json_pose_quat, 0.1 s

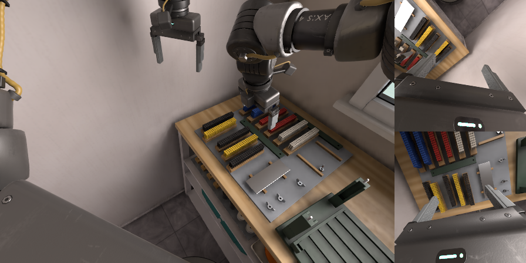R 587 17 229, 24 -19 -95, -62 -78 0, 110. L 553 262 364, 0 0 -100, 0 100 0, 110. Base. Camera 122 30 631, 61 25 -76, 38 -93 0
{"right": {"position": [0.587, 0.017, 0.229], "rotation": [0.052, 0.932, -0.326, 0.147], "gripper": 0.110}, "left": {"position": [0.553, 0.262, 0.364], "rotation": [0.000, 0.000, -1.000, 0.001], "gripper": 0.110}, "base": [0.000, 0.000, 0.000]}

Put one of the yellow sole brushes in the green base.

{"right": {"position": [0.588, 0.016, 0.229], "rotation": [0.052, 0.932, -0.327, 0.147]}, "left": {"position": [0.553, 0.260, 0.365], "rotation": [0.000, 0.000, -1.000, 0.000]}, "base": [0.000, 0.000, 0.021]}
